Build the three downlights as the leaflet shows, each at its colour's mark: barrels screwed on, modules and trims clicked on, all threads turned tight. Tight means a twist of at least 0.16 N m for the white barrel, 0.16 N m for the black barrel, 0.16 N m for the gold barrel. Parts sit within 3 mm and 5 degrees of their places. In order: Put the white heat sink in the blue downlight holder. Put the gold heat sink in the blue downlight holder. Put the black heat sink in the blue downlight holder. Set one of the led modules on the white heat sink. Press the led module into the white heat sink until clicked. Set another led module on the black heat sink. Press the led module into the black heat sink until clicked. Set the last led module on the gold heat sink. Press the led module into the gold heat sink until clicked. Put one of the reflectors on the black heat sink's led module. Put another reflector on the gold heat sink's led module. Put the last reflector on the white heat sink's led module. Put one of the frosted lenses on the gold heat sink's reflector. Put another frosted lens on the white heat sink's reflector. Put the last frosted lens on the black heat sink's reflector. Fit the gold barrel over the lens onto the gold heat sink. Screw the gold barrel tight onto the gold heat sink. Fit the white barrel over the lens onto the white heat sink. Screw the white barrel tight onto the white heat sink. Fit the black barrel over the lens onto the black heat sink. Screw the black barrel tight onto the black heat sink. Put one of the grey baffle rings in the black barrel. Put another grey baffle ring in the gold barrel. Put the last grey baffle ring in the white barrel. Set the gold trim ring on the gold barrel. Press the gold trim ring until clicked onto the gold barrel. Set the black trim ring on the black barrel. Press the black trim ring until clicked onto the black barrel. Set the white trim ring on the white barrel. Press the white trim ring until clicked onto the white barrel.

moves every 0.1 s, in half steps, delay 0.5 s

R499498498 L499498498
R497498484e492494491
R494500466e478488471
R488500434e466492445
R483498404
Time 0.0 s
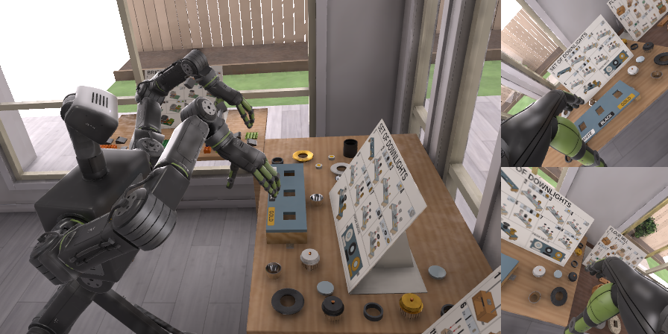C532 R489646462500600500597500476096t515488623i521606624m504606625r487607622l472604602e443616396 L473649555500600499403500524096t515512623i521394624m504394625r487393622l472396602e398637604

R479498381
R478500371
R480502372
R480502379
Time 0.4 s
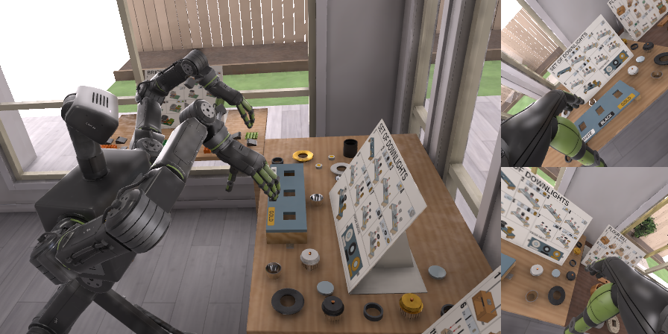C532 R487647455500600500597500476096t515488623i521606624m504606625r487607622l472604602e438614389 L473649556500600499403500524096t515512623i521394624m504394625r487393622l472396602e398637604

R483500401
R487500430 L499498498
R493500461
R497498484
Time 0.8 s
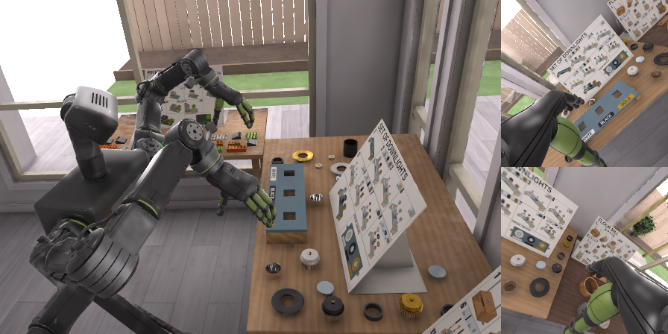C532 R483647428500600500597500476096t515488623i521606624m504606625r487607622l472604602e426621368 L473649555500600499403500524096t515512623i521394624m504394625r487393622l472396602e398637604

hold
hold
hold
hold
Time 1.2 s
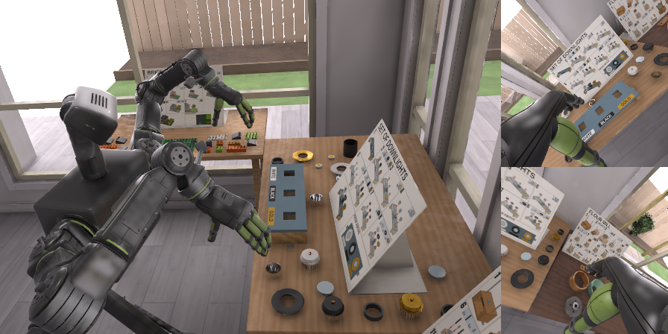C532 R481647412500600500597500476096t515488623i521606624m504606625r487607622l472604602e418627359 L473649555500600499403500524096t515512623i521394624m504394625r487393622l472396602e398637604

hold
R499498496
hold
hold
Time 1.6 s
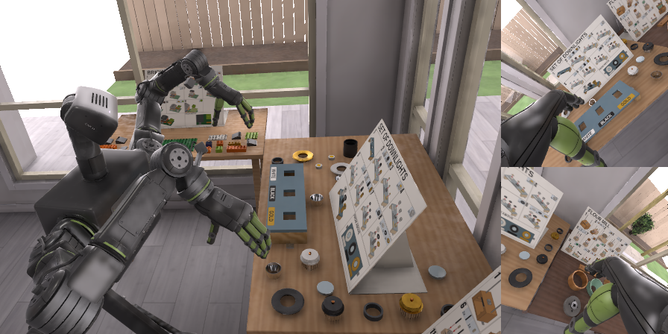C532 R481647412500600500597500476096t515488623i521606624m504606625r487607622l472604602e417627358 L473649555500600499403500524096t515512623i521394624m504394625r487393622l472396602e398637604

hold
R500500500
R500502503506500500500
R498506510510500502500e496498498
R497508518517502504500e496498498
R498510528524504506500e499500498
R496514535531506508500e502506499
R494514542538508510500e500508497
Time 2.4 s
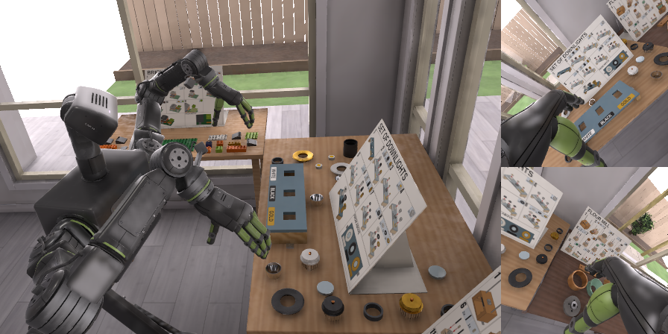C532 R481647412500600501597500476096t515488623i521606624m504606625r487607622l472604602e417627358 L473649555500600499403500524096t515512623i521394624m504394625r487393622l472396602e398637604

R492512549544510515500e502510496
R492506558551512519500e502508496
R491502563556516523500e502510496
R490494564563520527500e500514494
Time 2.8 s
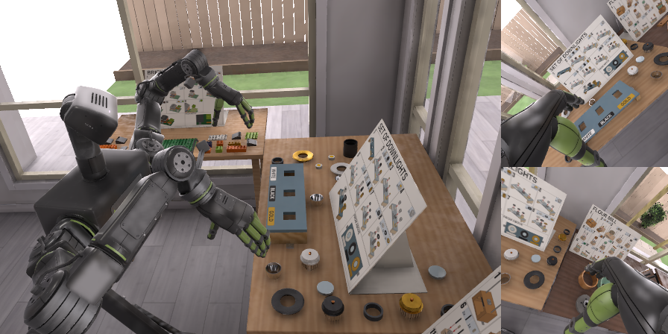C532 R480650419496598517596509474096t515488623i521606624m504606625r487607622l472604602e417627358 L473649555500600499403500524096t515512623i521394624m504394625r487393622l472396602e398637604

R491484566568526533500e499514493
R494474563573530542500e500514494
R498464559577534550500e499516493
R508452552580540555500e499516493
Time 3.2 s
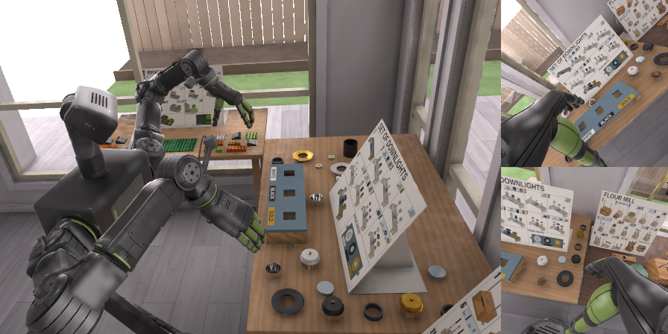C532 R478651433486584552591531473096t515488623i521606624m504606625r487607622l472604602e417629357 L473649555500600499403500524096t515512623i521394624m504394625r487393622l472396602e398637604

R518442540583542563500e499516493
R529438525586544571500e499518493
R545436506588546580500e499520493
R560442487590548589500e499522493
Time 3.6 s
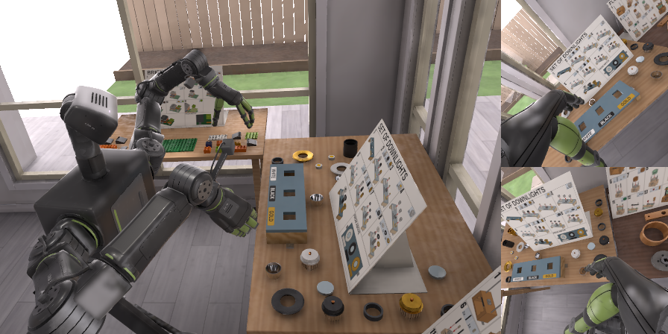C532 R476644449483540590570569482096t515488623i521606624m504606625r487607622l472604602e418632356 L473649555500600499403500524096t515512623i521394624m504394625r487393622l472396602e398637604

R573452468591548596500e499522493
R583468452591548599500e498516494
R586484444591546599500e499512496
R579502448587542594500e503506500
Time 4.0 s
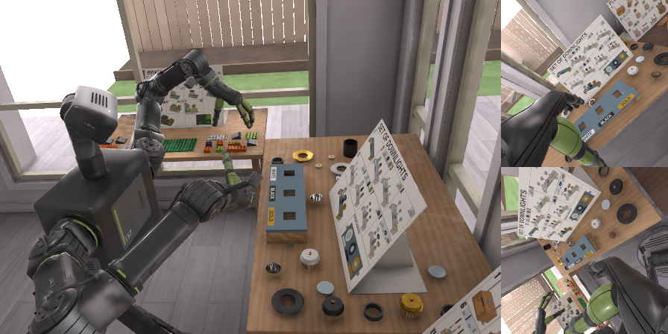C532 R484629456511477597524595520096t515488623i521606624m504606625r487607622l472604602e418635355 L473649555500600499403500524096t515512623i521394624m504394625r487393622l472396602e398637604

R565514462580538590500
R547522484569534583500
R530530498561534577500
R517540504551534575500e513470518
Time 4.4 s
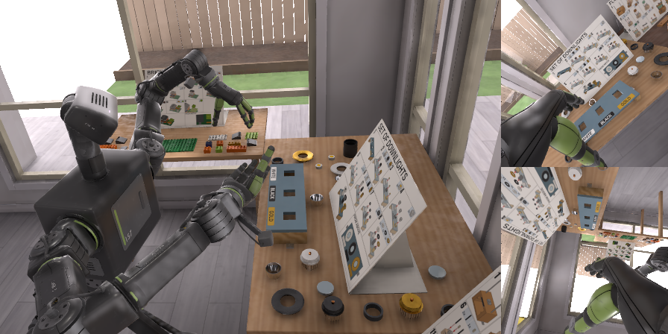C532 R503621446569454556479561576096t515488623i521606624m504606625r487607622l472604602e418638354 L473649555500600499403500524096t515512623i521394624m504394625r487393622l472396602e398637604

R507554505547536576500e511468519
R496564495543540577500e509468519
R487558482543546574500
R481542469542550567500
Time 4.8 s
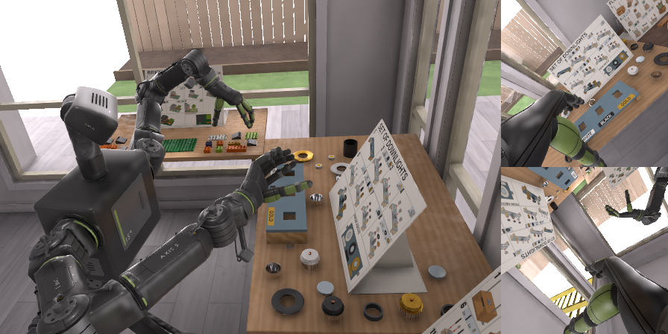C532 R516627440598490516484499599096t515488623i521606624m504606625r487607622l472604602e420636356 L473649555500600499403500524096t515512623i521394624m504394625r487393622l472396602e398637604

R476526457541554557500
R472512453542554548500e497496500
R468502451539554543500e497502497
R467500452537552540500e497502497
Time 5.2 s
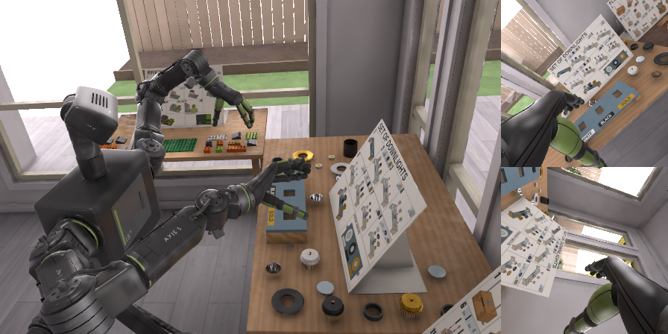C532 R516642438590544493523468592096t515488623i521606624m504606625r487607622l472604602e422629360 L473649555500600499403500524096t515512623i521394624m504394625r487393622l472396602e398637604

R461498457536550535500e497500497
R456498461530548532500e497500497
R454498465526544530500e496498498
R454500468524542527500e497500500
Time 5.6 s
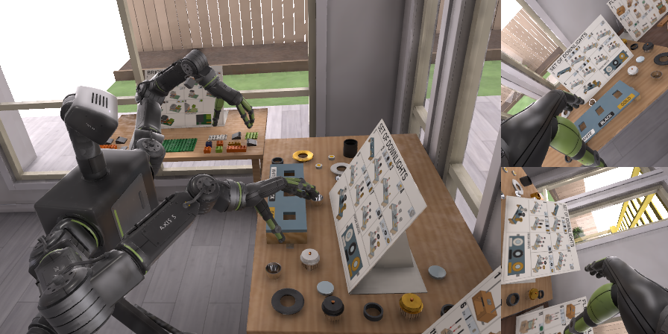C532 R510647429560578482569461562096t515488623i521606624m504606625r487607622l472604602e421628360 L473649555500600499403500524096t515512623i521394624m504394625r487393622l472396602e398637604

R454498471521540524500e497498500
R455496475518534524500e500500500
R459494477514530522500e499498498
R462498480511528519500e499500498
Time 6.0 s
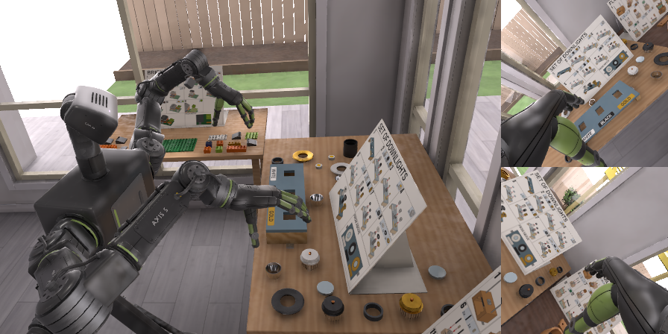C532 R500648421532594487593471524096t515488623i521606624m504606625r487607622l472604602e420628359 L473649555500600499403500524096t515512623i521394624m504394625r487393622l472396602e398637604

R466496482507524515500e496498498
R468496485506520513500e499500498
R475496487506516510500
R482498492504510507500
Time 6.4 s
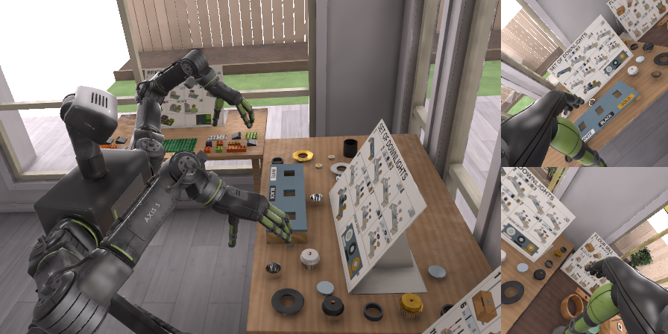C532 R489648416513599495599487495096t515488623i521606624m504606625r487607622l472604602e419628359 L473649555500600499403500524096t515512623i521394624m504394625r487393622l472396602e398637604

R488498492501506504500
R493498495500504503500
R496498498
hold
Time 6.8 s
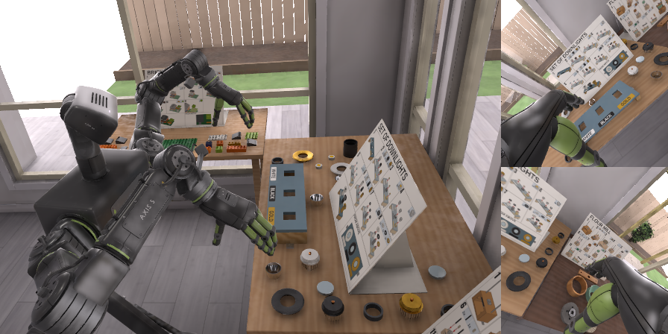C532 R483647413502600499598497479096t515488623i521606624m504606625r487607622l472604602e419628358 L473649555500600499403500524096t515512623i521394624m504394625r487393622l472396602e398637604

hold
hold
hold
Lr500504501
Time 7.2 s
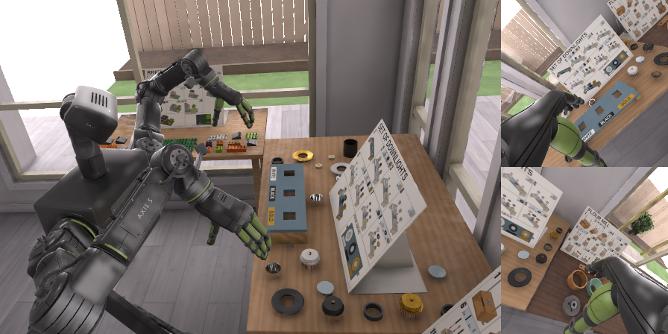C532 R481647412500600500597500476096t515488623i521606624m504606625r487607622l472604602e418628358 L473649555500600499403500524096t515512623i521394624m504394625r487393622l472396602e398637604

Li501500500m501500500r500524499l501512505
Li502500500m502500500r501558481l505543504
Lr502560455l507563480
Li502500500r502538451l505550456
Lr501511467l503522458
hold
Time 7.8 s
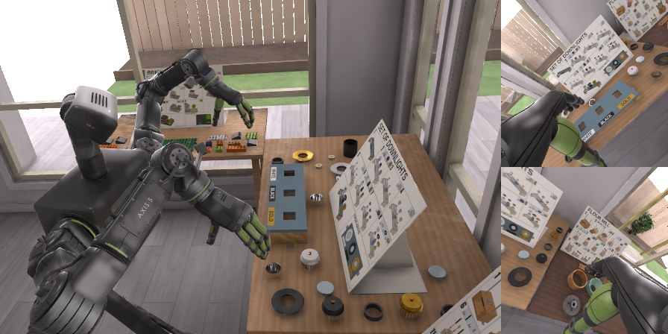C532 R481647412500600499597500476096t515488623i521606624m504606625r487607622l472604602e418627358 L473649555500600499403500524096t515512623i521394624m504394625r487401622l472398604e398637604

hold
Lr501500498l501500498 B501501500
Lr501500498l501500498 B504507499
Lr501500498 B511518498
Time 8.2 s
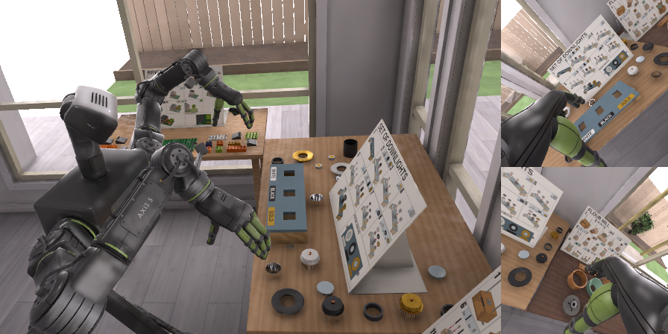C532 R481647412500600499597500476096t515488623i521606624m504606625r487607622l472604602e418627358 L473649555500600499403500524096t515512623i524395624m506394625r489460573l478462569e398637604

Lr500500498l500500498 B518529498
B523538497
B528546496
Lr500499499l500499499 B531552495
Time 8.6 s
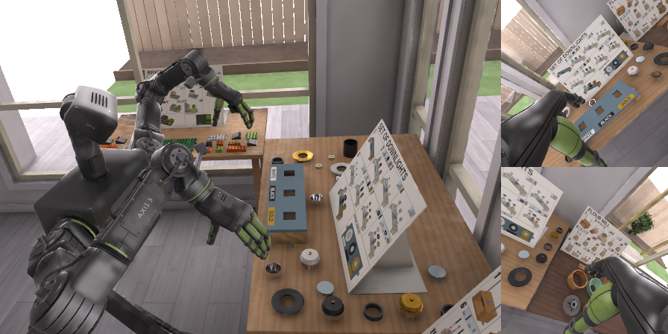C532 R481647412500600500597500476096t515488623i521606624m504606625r487607622l472604602e419627359 L473648555500600499403500524096t515512623i524395624m506394625r490461569l479462562e399637605

B533554495
B533554495
B532552496
B529548496
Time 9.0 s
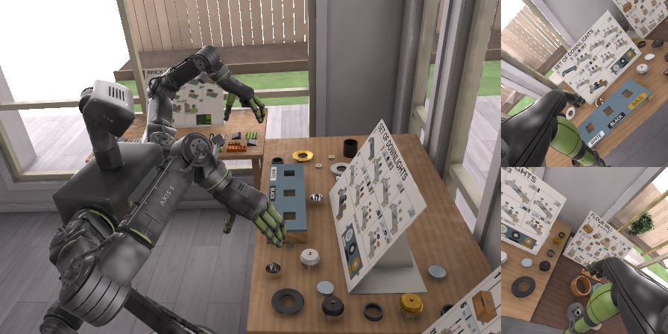C532 R494647425500600500597500475096t515488623i521606624m504606625r487607622l472604602e431627372 L487649568500600499403500525096t515512623i524395624m506394625r490461567l479462560e413637617

B526542496
B520533497
B514523498
B507511499
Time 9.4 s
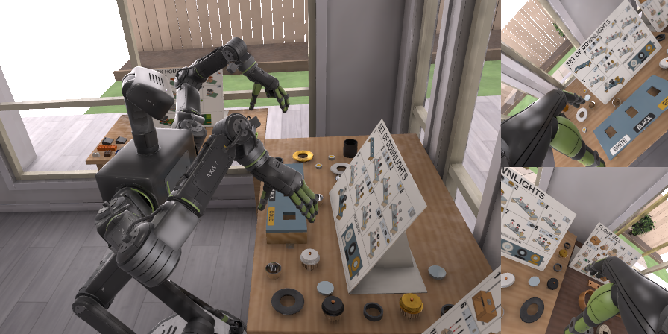C532 R513647443500600499597500474096t515488623i521606624m504606625r487607622l472604602e449627390 L508649586500600499404500526096t515512623i524395624m506394625r490460566l479461560e434637636

R492498494502500499500
hold
R497498497
hold
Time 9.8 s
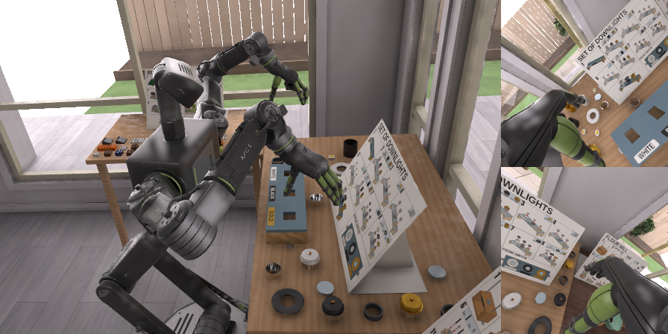C532 R525647454500600499596500473096t515488623i521606624m504606625r487607622l472604602e460628401 L522649597499600499404500527096t515512623i524395624m506394625r490460566l479461560e448636647

hold
hold
hold
hold
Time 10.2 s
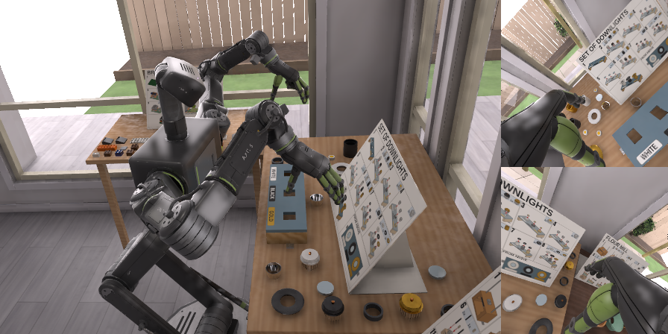C532 R524647453500600500596500473096t515488623i521606624m504606625r487607622l472604602e460628402 L521648596500600500404500527096t515512623i524395624m506394625r490460566l479461560e448636648

hold
Le525524507
Le547544512
L501500502e556548510
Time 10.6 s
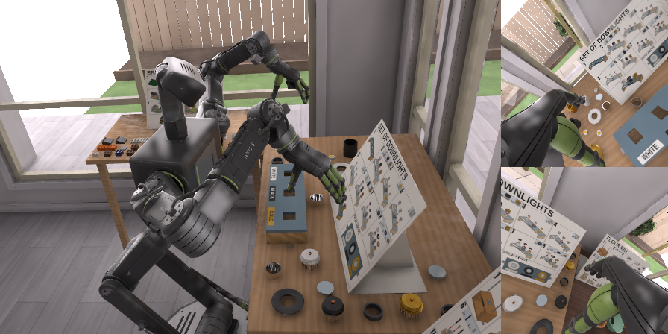C532 R525647454500600500596500473096t515488623i521606624m504606625r487607622l472604602e461628402 L522649597500600499404500527096t515512623i524395624m506394625r490460566l479461560e448637648

Le555544505
Le549538502
Le543532500
Le538526499
